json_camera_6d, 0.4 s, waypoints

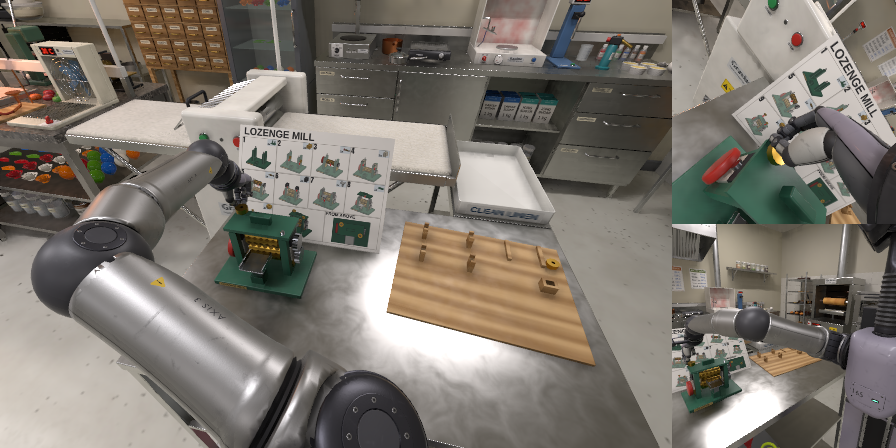R -230 -42 724, -1 76 65, 13 -64 76, 0, tips 24 42 98, 19 46 104, 7 51 104, -9 36 47. Base. Head -78 40. Camera 596, 0 -76 -65
{"arm": {"position": [-0.230, -0.042, 0.724], "rotation": [-0.992, -0.092, 0.091, 0.129, -0.640, 0.758], "gripper": 0.000, "thumb": [0.024, 0.042, 0.098], "index": [0.019, 0.046, 0.104], "middle": [0.007, 0.051, 0.104], "ring": [-0.009, 0.036, 0.047]}, "base": [0.000, 0.000, 0.000], "head": [-1.360, 0.699]}

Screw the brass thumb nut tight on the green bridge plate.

{"arm": {"position": [-0.224, -0.040, 0.720], "rotation": [-0.991, -0.091, 0.098, 0.134, -0.636, 0.760], "gripper": 0.009, "thumb": [0.015, 0.026, 0.103], "index": [0.020, 0.056, 0.104], "middle": [0.005, 0.056, 0.104], "ring": [-0.009, 0.035, 0.052]}, "base": [0.000, 0.000, 0.000], "head": [-1.359, 0.699]}
